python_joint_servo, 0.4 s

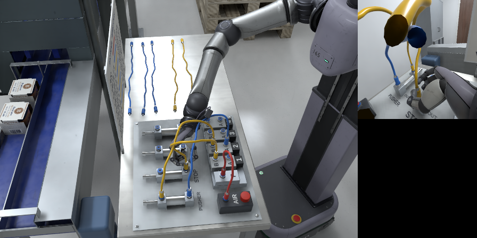R joints 68 27 87 70 60 7 -95, 630 71 76, 6 85 -53, 100 -7 0, 7, tips 14 25 91, 15 53 92, 5 36 59, -8 35 52. Torso joints 845. Base. Camera 892 588 893, -29 -62 -73, -91 42 -1
arm.servo_j([1.184, 0.463, 1.523, 1.223, 1.055, 0.118, -1.663])
arm.gripper.move(0.007)
arm.move_thumb(0.014, 0.025, 0.091)
arm.move_index(0.015, 0.053, 0.092)
arm.move_middle(0.005, 0.036, 0.059)
arm.move_ring(-0.008, 0.035, 0.052)
torso.move(0.845)
base.move(0.000, 0.000, 0.000)

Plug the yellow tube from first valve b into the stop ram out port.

arm.servo_j([1.393, 0.434, 1.059, 1.143, 1.185, -0.306, -1.411])
arm.gripper.move(0.014)
arm.move_thumb(0.014, 0.020, 0.091)
arm.move_index(0.014, 0.059, 0.092)
arm.move_middle(0.005, 0.036, 0.063)
arm.move_ring(-0.008, 0.034, 0.055)
